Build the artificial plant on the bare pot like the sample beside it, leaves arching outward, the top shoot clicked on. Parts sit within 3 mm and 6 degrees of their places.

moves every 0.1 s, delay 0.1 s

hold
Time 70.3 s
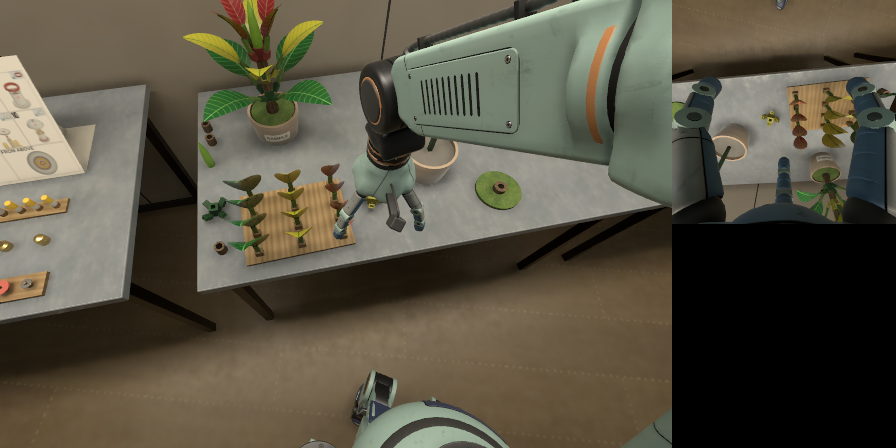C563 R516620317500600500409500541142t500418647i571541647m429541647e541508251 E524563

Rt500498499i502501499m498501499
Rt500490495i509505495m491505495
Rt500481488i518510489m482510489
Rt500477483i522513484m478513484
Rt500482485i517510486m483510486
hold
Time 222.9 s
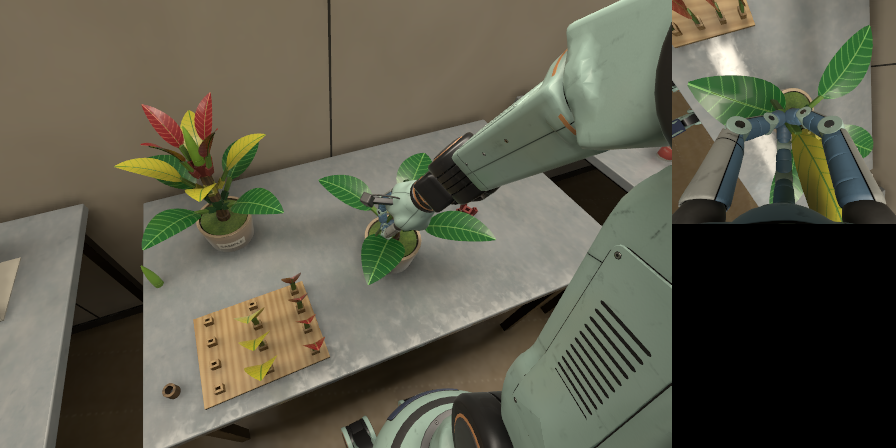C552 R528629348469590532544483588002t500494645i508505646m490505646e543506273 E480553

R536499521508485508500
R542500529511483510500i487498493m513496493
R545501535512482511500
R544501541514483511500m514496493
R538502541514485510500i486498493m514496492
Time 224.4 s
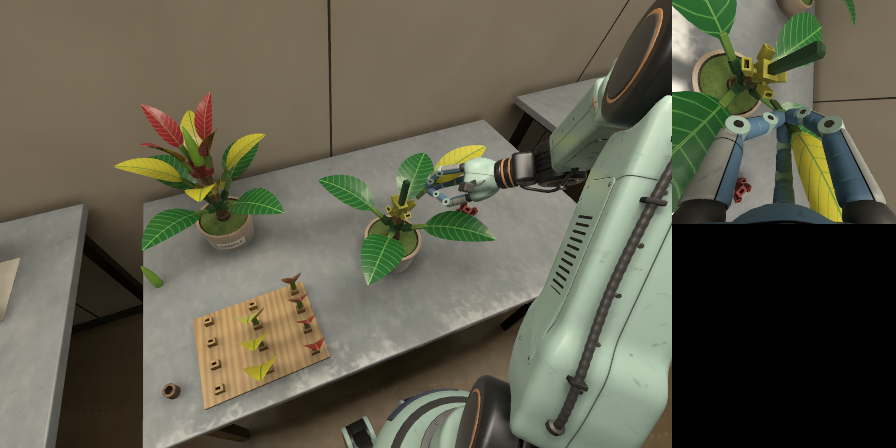C552 R556633377431563536510459591002t500494645i508505646m490505645e569527308 E480553

hold
hold
R499500499499498500500t500501500
R499500498498496501500
R499500498498495502500
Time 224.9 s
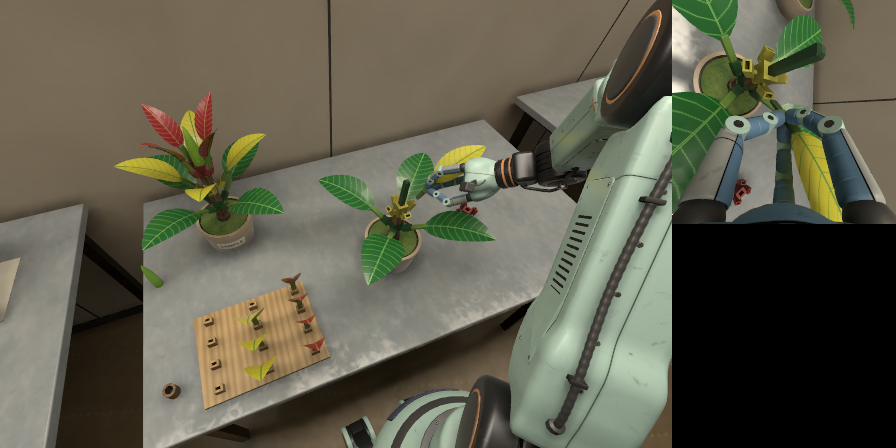C552 R555633376429563533508461592002t500493645i508505646m490505645e569528309 E480553

R499501498498495501500
R498502499
R498502501
R499502501
R500502501
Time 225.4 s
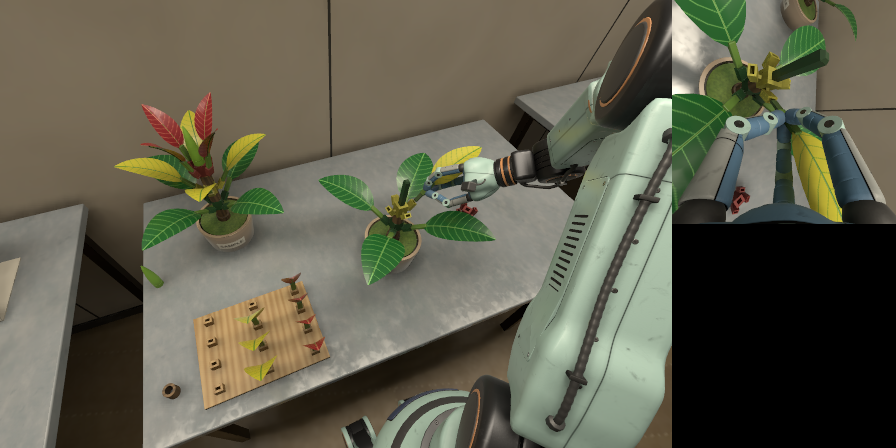C552 R554634376427562528504462593002t500493645i508505646m490505645e570529310 E480553

R500502502
R499502502
R499502502
R499502501
hold
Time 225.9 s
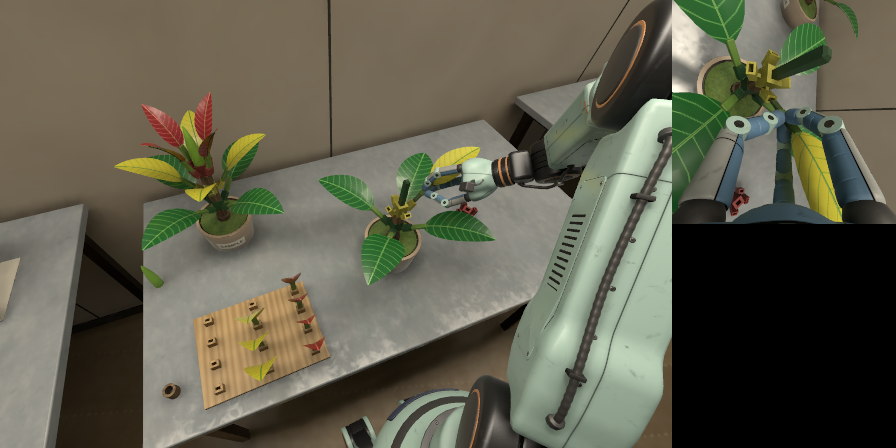C552 R554635377427562528504462593002t500493645i508505646m490505645e570530311 E480553

R499501499
hold
hold
hold
R499501499502501499500
R497503498503502498500
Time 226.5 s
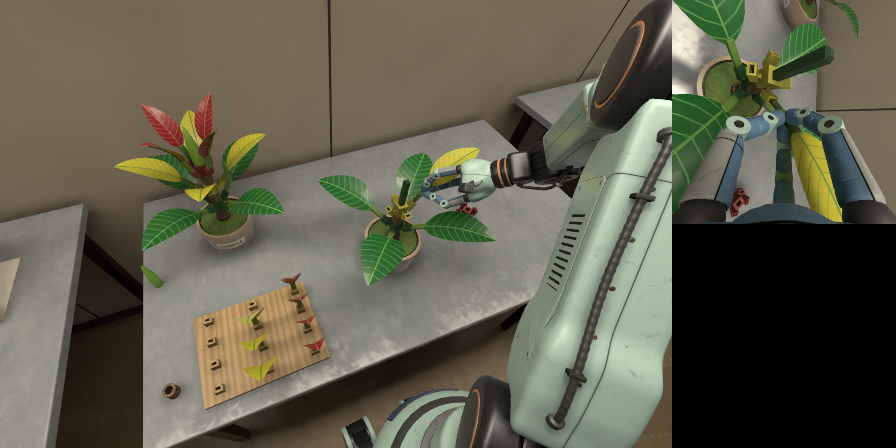C552 R554635376427562529504462592002t500493645i508505646m490505645e569530311 E480553

R496503497504503497500
R496503497504503496500
R495503496504503496500
R495504496504503497500
R495505497503502498500
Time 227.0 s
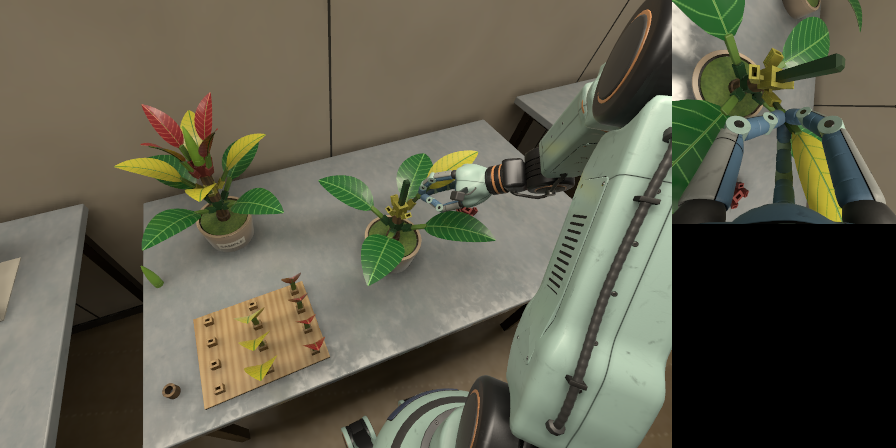C552 R552637375433564537506455589002t500493645i508505646m490505645e567527308 E480553

R496505498502502498500m515497492
R498503498
Ri490498495m511497495
R500500500t500501500i496499498m504499498
Rt500499500i501501500m499500500
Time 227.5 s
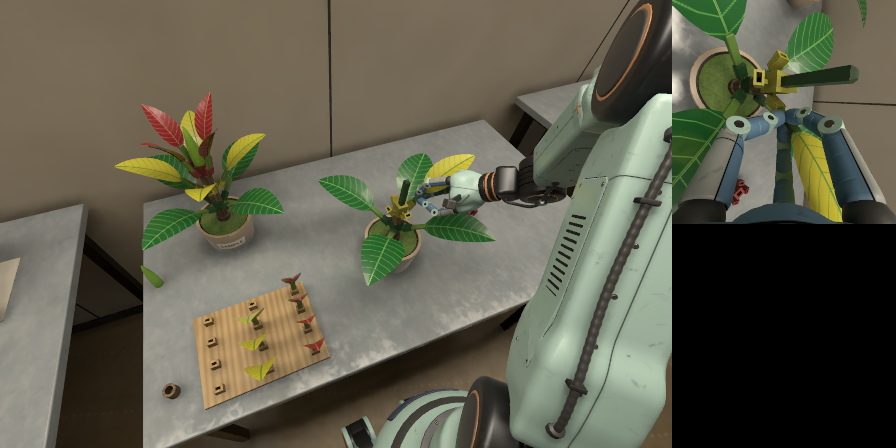C552 R550639374435565541508453588002t500493645i508505646m490506646e566526308 E480553

Rt500496500i503502500m497502500
Rt500494500i504503500m496503500
Rt500491501i506504500m494504500
Rt500493501
Rt500495501i503502501m498501501
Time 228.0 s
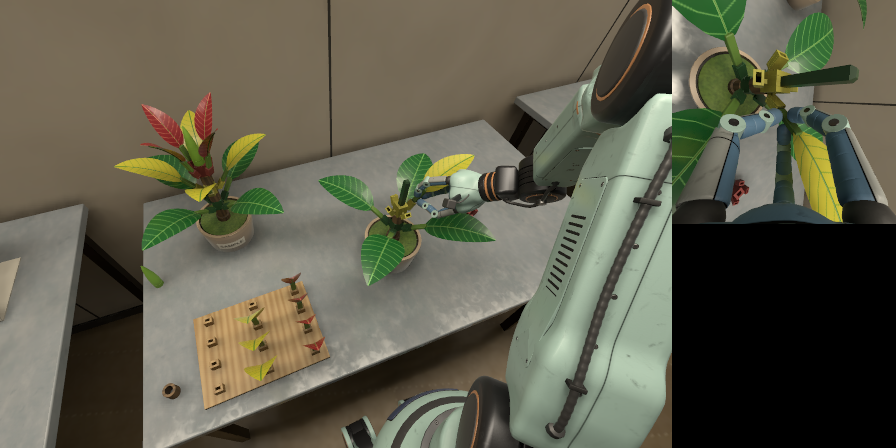C552 R550639374435565540508453588015t500486646i513508646m485509646e566526308 E480553

Rm501500501
hold
Rt500499500
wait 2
R506497491
R511494481501499500500
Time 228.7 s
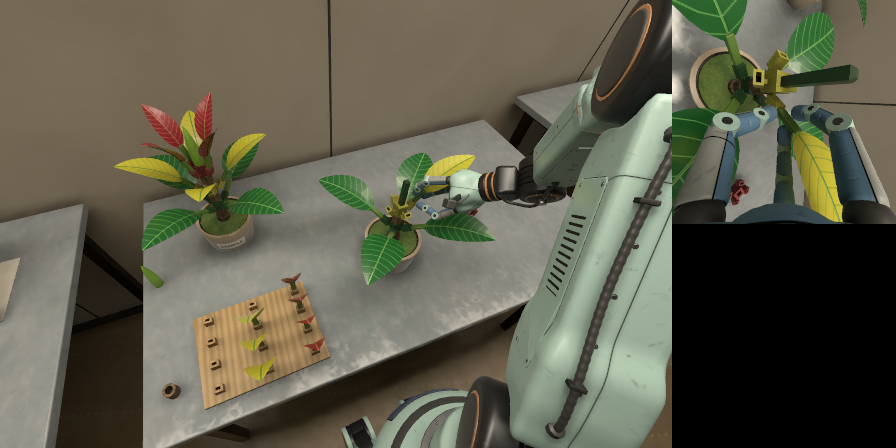C552 R551639374435565540507453588020t500482646i516509647m485509647e566525307 E480553

R512491473502497498500
R506491469505493494500
R483495472511483485500
R460499478517474477500
R448500481520469474500
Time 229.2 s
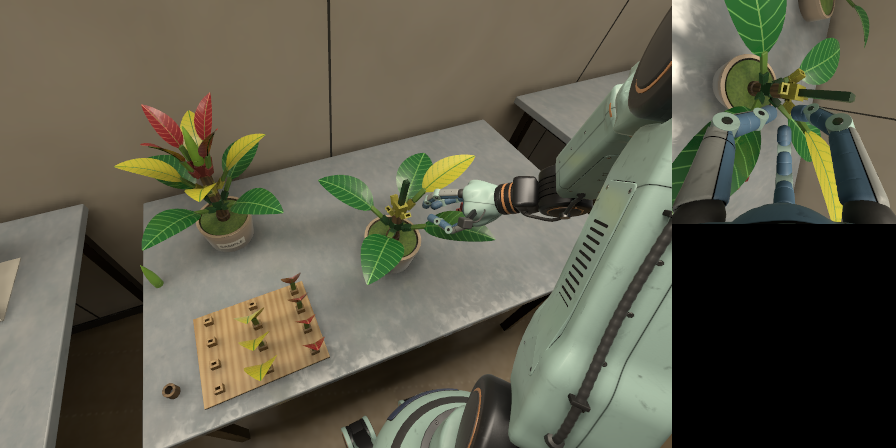C552 R549635359439570537483442580020t500482646i515509647m485509647e559517297 E480553

R448500481519467475500
R448501480517464475500
R450501481515464477500
R449501481514463478500
R448501480514462478500
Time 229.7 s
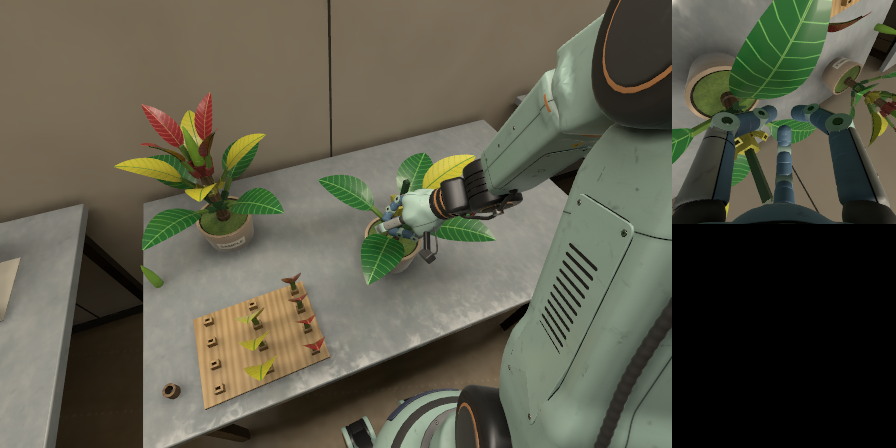C552 R522636349454584527419447526020t500482646i515509647m485509647e543510285 E480553

R451501481512462480500
R453501482509463482500
R458503485507467485500
R462505486505469487500
R464508487504471488500
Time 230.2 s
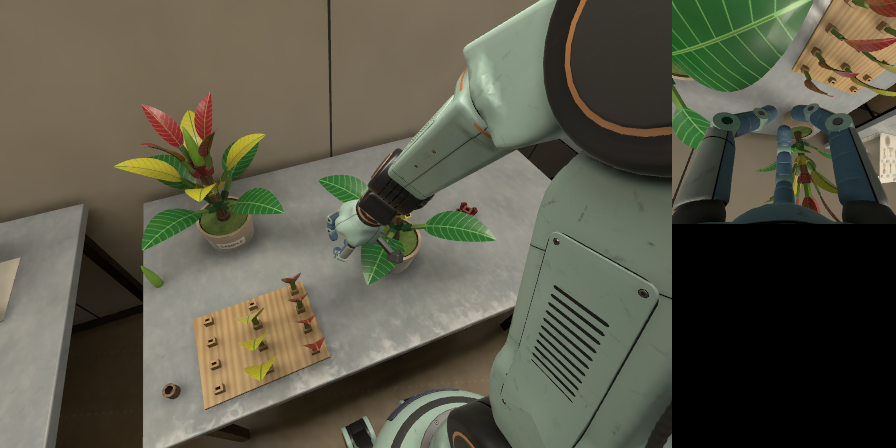C552 R497638339469593518412479458020t500482646i515509647m485509647e534509281 E480553

R463511488503470489500
R460515488502466488500
R455520488501462487500
R452526488500460488500
R451531488498459489500
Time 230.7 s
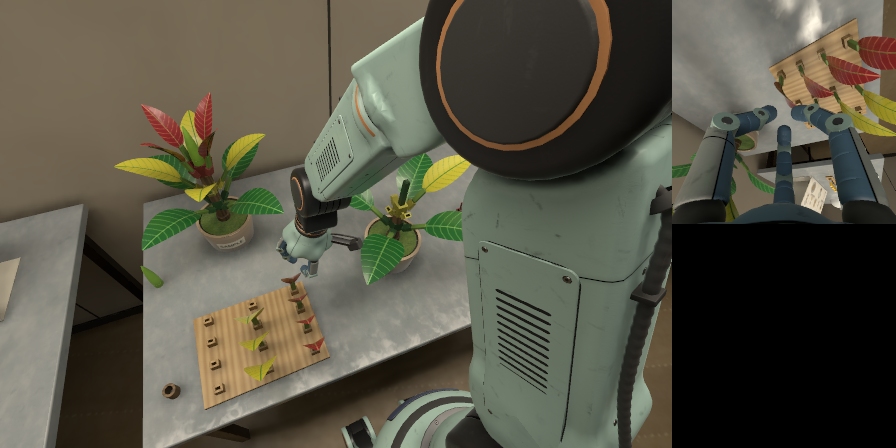C552 R475646332484598507452498412020t500482646i515509647m485509647e517517290 E480553

R452533489497460491500
R453533489495461492500
R456536490493463493500
R462538491492467495500
R474540494491478496500
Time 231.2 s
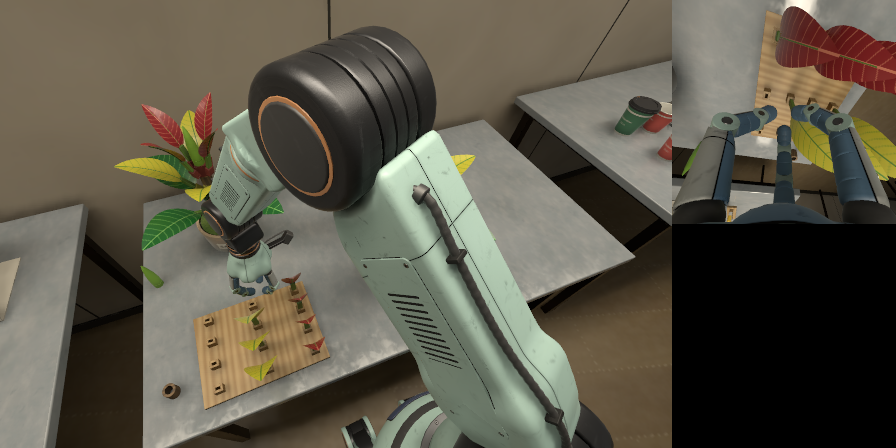C552 R450665326502600491523491403020t500482646i515509647m485509647e492539299 E480553

R488537497492490497500
R497527499494497499500
R500517499496499500500
R500508499498500500500
hold
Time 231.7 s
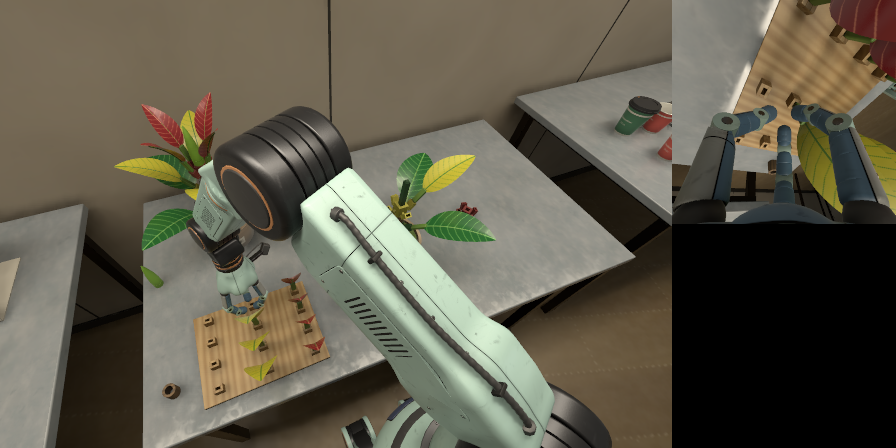C552 R445680324508598480538479410020t500482646i515509647m485509647e485552304 E480553

hold
hold
hold
R503510495496501498500
R506520490493501496500
R506519489493500496500
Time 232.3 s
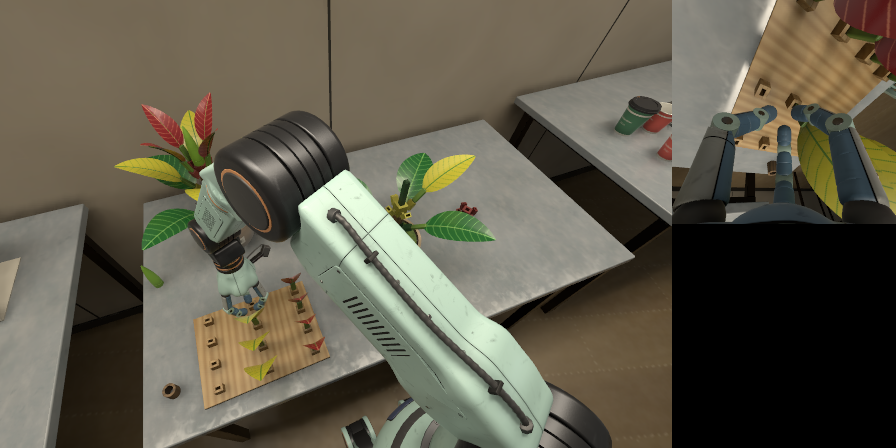C552 R446683323510597476536474410020t500482646i515509647m485509647e483556306 E480553

R505512490494500498500t500504500i496497500m505497500
R504507493496500499500
R502503497498500499500t500504500i495497500m505497500
Rt500504500m500500499
Rt500504500i499500499
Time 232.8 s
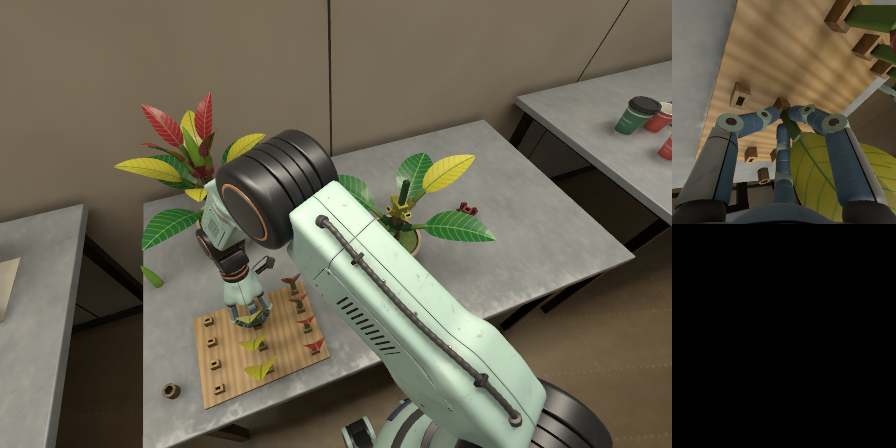C552 R448688319513594469535466413013t500486646i513507647m487507648e482560307 E480553

Rt500504500
R500500499t500504500
Rt500504500
Rt500504500
Rt500501500
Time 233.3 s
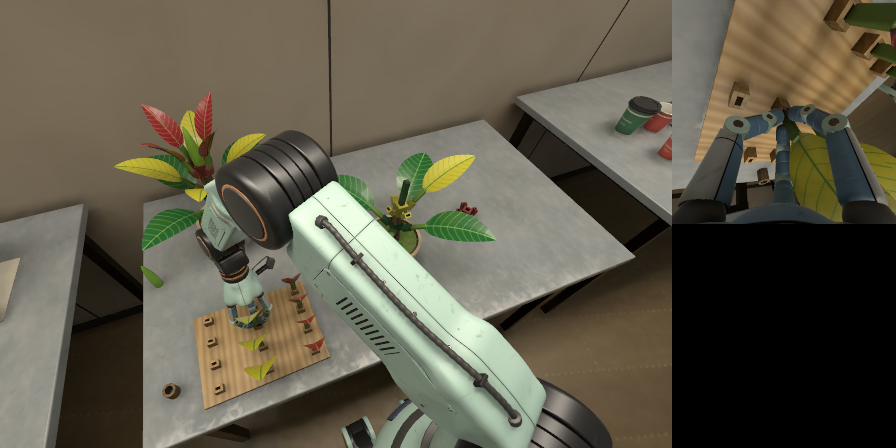C552 R448688319513594469535466413009t500492646i513506647m486507647e482560307 E480553

Rt500502498i495498497m506498497
R500498500t500505496i490496495m510495495
R500488500t500504497i492496496m508496496
R501475501500502499500m508497497
R507463508503509496500i492497496m509497496
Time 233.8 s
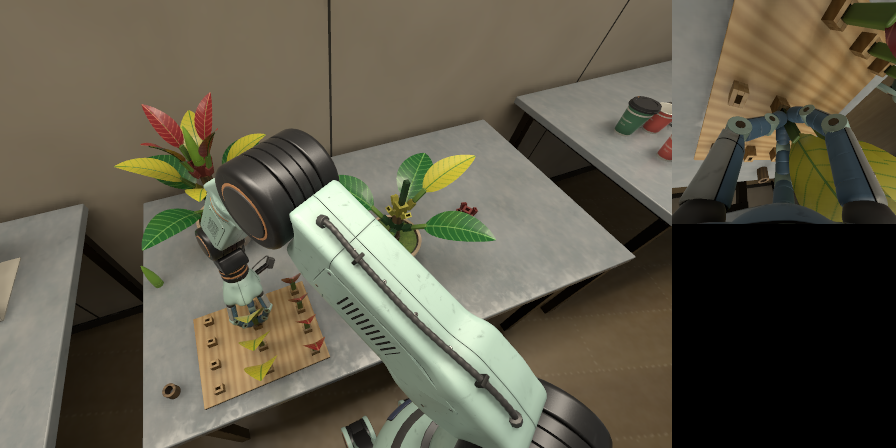C552 R448684319513594469535466413005t500496644i512505646m487506646e484556306 E480553

R513455517506516493500t500503499i491496496m509496496
R517451523509521491500i490496495m510496495
R519451526510525490500t500505498i489496495m511496495
R522451527511527490500t500505497i488495494m512495494
R526454528512527490500
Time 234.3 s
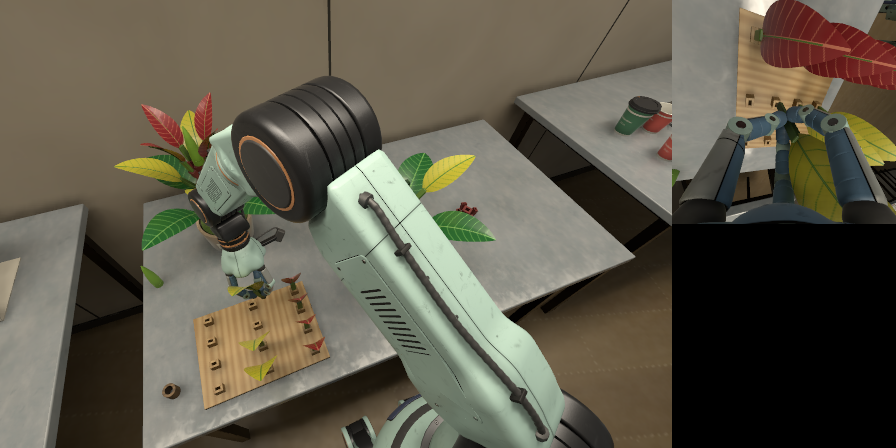C552 R457659330516596477496477403004t500496645i511505645m488506646e495538302 E480553

R532457528512527491500
R537463528512526492500
R542468528512525492500
R547474528512524492500
R551479527513524493500
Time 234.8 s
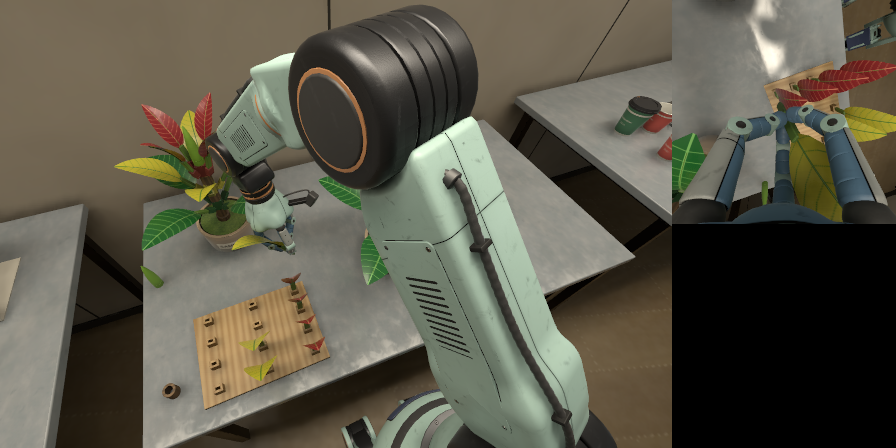C552 R477638345523597489448503415003t500496644i511505645m488505646e510526299 E480553

R552484525512522493500
R555487525512522494500
R555489525512521495500
R554489524513520495500
R550491522512518496500
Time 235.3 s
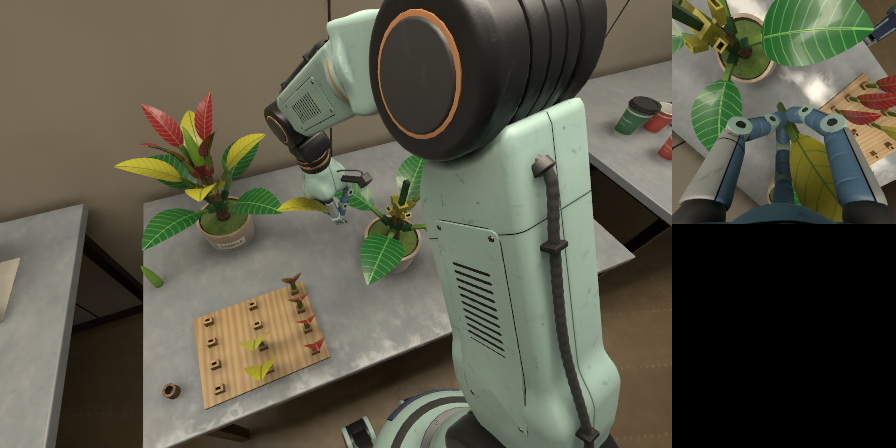C552 R506630359530595500419525446003t500496644i511505645m488505646e522520297 E480553

R542498519510514497500
R532506514506509498500
R520510509503505498500
R511509505502502499500
R504505502
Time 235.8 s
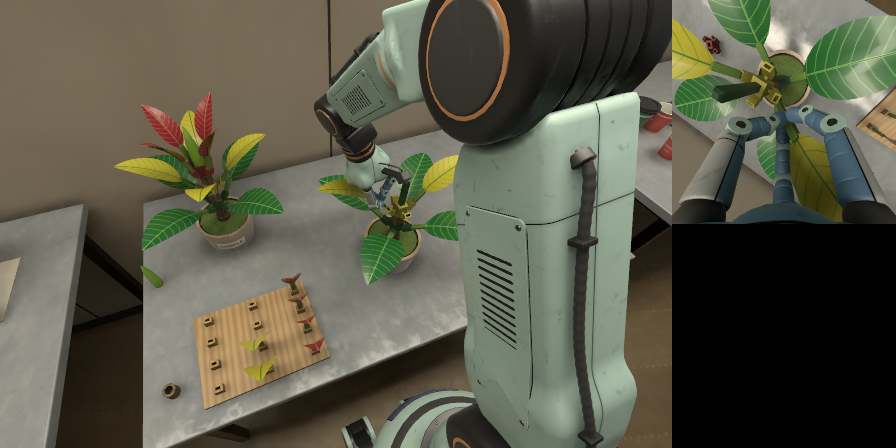C552 R524631367535594506412534467003t500496644i511505645m488505645e527520299 E480553

R501502500
hold
hold
hold
R501502500499500501500
R503504500
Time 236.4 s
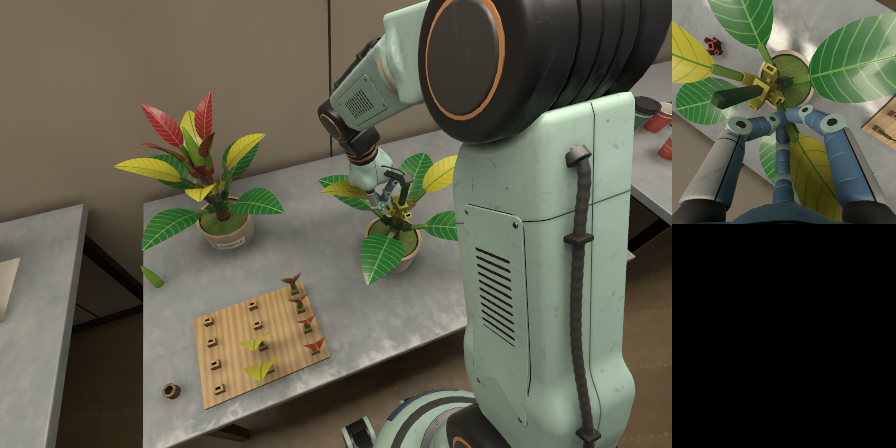C552 R525633367534594506412534467003t500496644i511505645m488505645e527520300 E480553

R502504500499500501500
R501503500
R500503501
R499503501
R499502501
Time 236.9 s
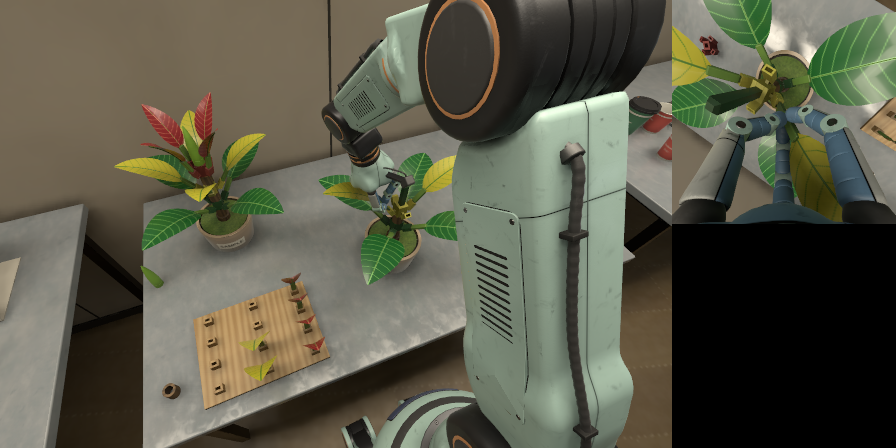C552 R525634367533594505412533467003t500496644i511505645m488505645e527521301 E480553

R499501501
R499502501
R499502501
R501502501
hold
